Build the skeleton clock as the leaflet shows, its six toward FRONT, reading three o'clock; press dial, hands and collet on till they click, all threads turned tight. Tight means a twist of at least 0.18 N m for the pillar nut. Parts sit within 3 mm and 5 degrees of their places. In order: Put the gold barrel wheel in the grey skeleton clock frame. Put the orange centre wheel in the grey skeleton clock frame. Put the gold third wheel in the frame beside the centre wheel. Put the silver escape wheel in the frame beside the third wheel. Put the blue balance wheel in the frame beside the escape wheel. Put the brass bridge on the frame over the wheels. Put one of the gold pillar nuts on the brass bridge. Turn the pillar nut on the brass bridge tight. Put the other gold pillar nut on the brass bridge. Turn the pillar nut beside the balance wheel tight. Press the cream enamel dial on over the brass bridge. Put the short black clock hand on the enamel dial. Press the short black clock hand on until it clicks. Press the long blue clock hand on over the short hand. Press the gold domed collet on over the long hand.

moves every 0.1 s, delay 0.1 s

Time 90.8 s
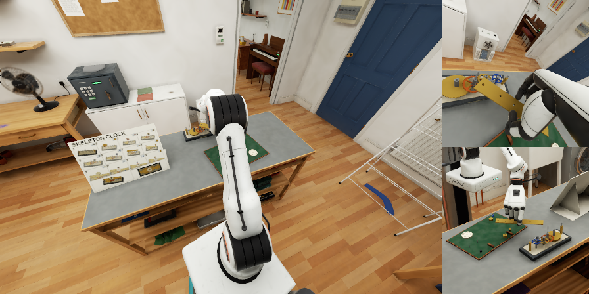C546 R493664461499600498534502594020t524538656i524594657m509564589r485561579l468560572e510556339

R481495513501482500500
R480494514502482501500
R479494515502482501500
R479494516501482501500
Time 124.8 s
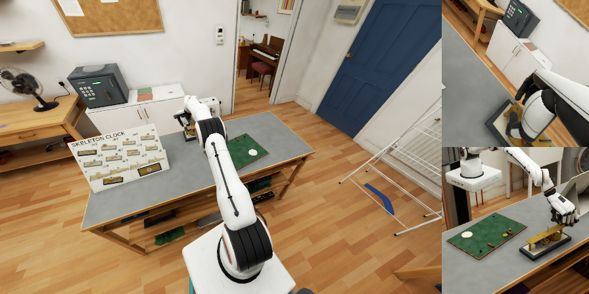C546 R435673473500600500437500578017t524538656i525591656m509562605r486557594l469555584e495586356

Rt502508498
Rt501503499
Rt499499500
Rt498497501
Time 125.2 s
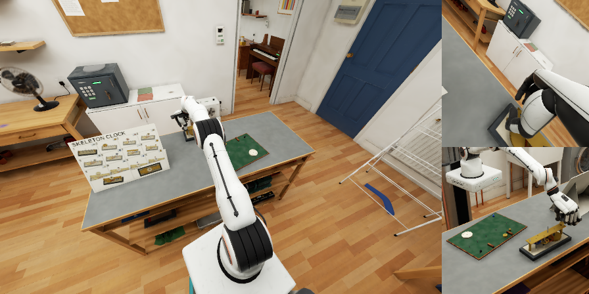C546 R434673472500600500437500578010t526545654i525591656m509562605r486557594l469555584e495586356

hold
R503499495t499499500
R512499484
R519499479
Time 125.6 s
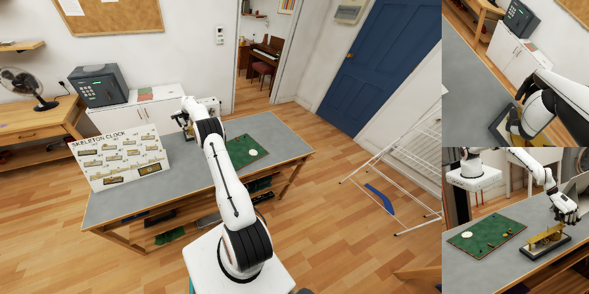C546 R436673469500600500437500578012t525543655i525591656m509562605r486557594l469555584e496581353

R517498492
R512500507
R513501513i500499500
R518500512
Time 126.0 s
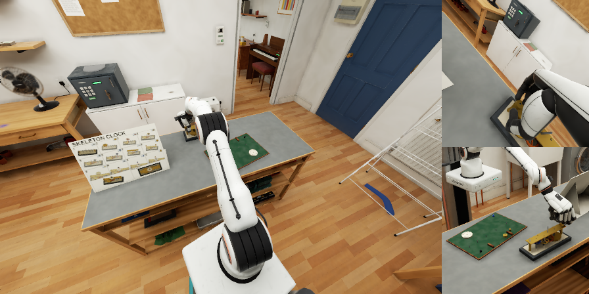C546 R442673470500600500437500577014t525543654i525594657m509562605r486557594l469555584e499579354

R520500508
R514500507i500495499
R499499514
R486499520i500499500
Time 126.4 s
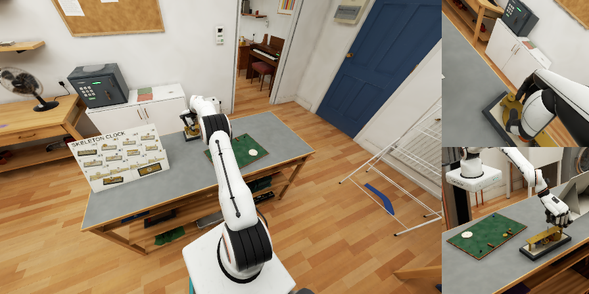C546 R446673475500600500437500578012t524542654i525590656m509562605r486557594l469555584e500584357

R484501508
R489500493i500501500
R489496486
R485498485
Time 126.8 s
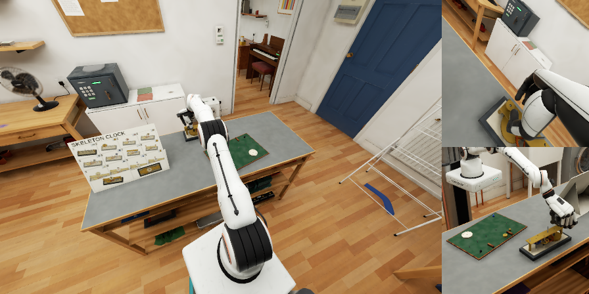C546 R441673475500600500437500578015t521540655i525591657m509562605r486557594l469555584e497587357

R481499488t504502500
R482499490t505506499
R496498486
R513498479t502506498
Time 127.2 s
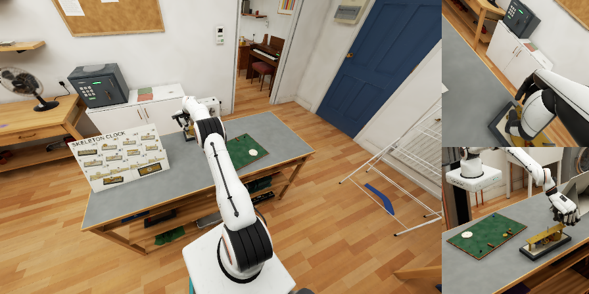C546 R436674470500600500437500578012t526543655i525591657m509562605r486557594l469555584e496583354

R518498487t499500500
R514498503
R511500512
R516500514
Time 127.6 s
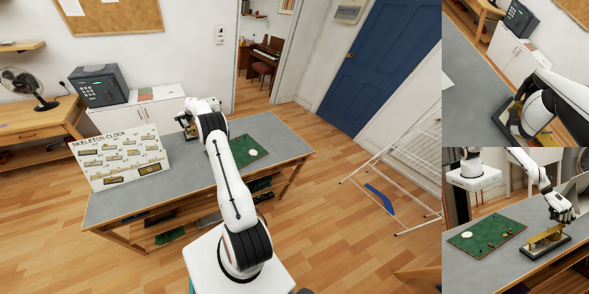C546 R441673470500600500437500577013t525543655i525593657m509562605r486557594l469555584e498579353

R520500510
R519500507i500496499
R505499511
R489498519
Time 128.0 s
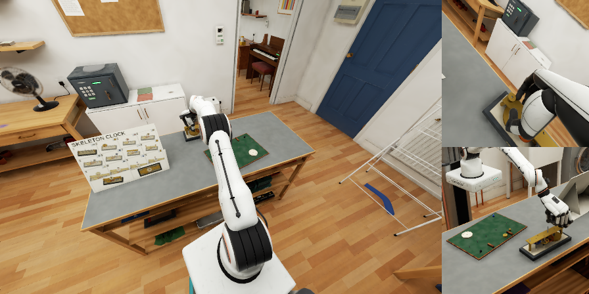C546 R446673475500600500437500578012t525542655i525591656m509562605r486557594l469555584e500583356

R483500512i499500500
R487500497i500501500
R490498487
R487498485
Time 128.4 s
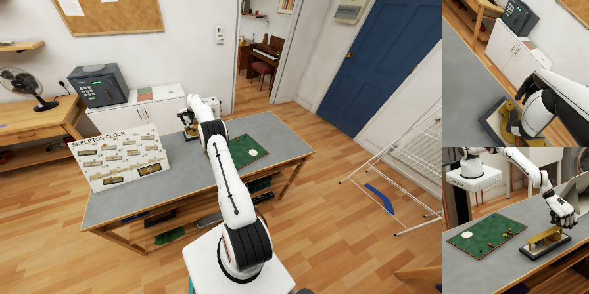C546 R441673476500600500437500578014t521541655i525591657m509562605r486557594l469555584e498588357

R482499488
R479499490t506503499
R489498487t506507498
R508497479t503508497
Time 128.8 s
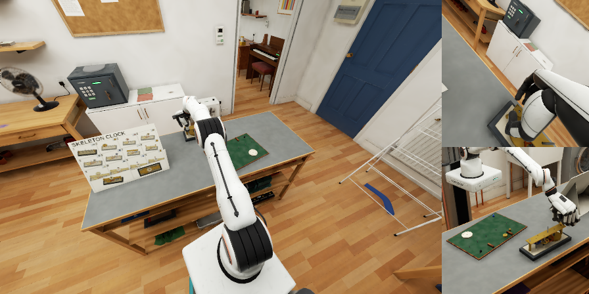C546 R435673471500600500437500578014t526541655i525591657m509562605r486557594l469555584e496584355

R518498483t500502499
R515498499t498499500
R512500511t498498501
R515501514
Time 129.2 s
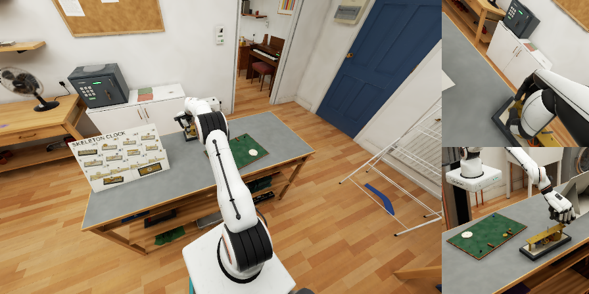C545 R440673469500600500437500577011t525543654i526589655m509562605r486557594l469555584e498579353

R522499514
R527499513i498502502
R521500517
R508501525
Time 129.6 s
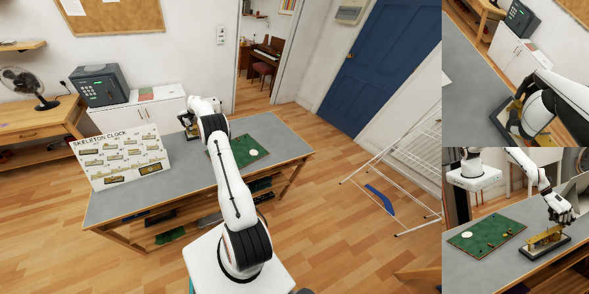C545 R445673473501600500436500576014t525542655i525594658m509562605r486557594l469555584e500582356

R494501521i499496500
R486500501i500499500
R488498489i500499499
R487497485
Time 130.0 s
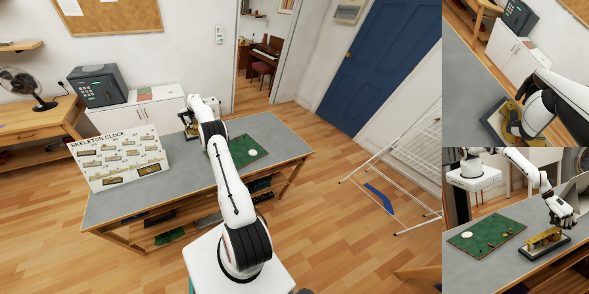C546 R442673476500600500437500577015t521540655i524591657m509562605r486557594l469555584e498588357

R482499486t504503499
R480499490t504505499
R489499495t503505499
R510499498t500501500
